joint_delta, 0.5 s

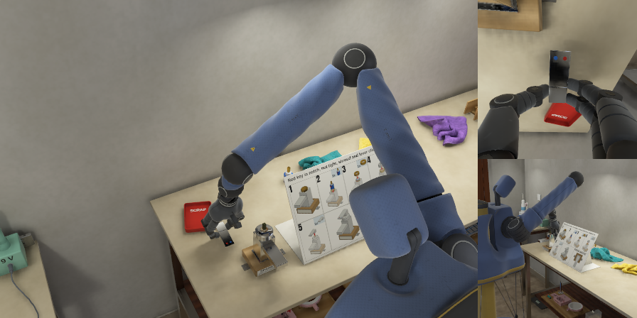R joints 127 11 -121 118 -57 6 111, 686 52 64, 28 -1 -96, 13 99 3, 25, tips 0 -24 175, 15 23 178, -15 24 178. Torso joints 524. Camera -303 623 1316, 64 -42 -64, -56 -83 -2

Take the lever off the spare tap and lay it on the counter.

R472491486506508454511485t500534482i500472488m500470488
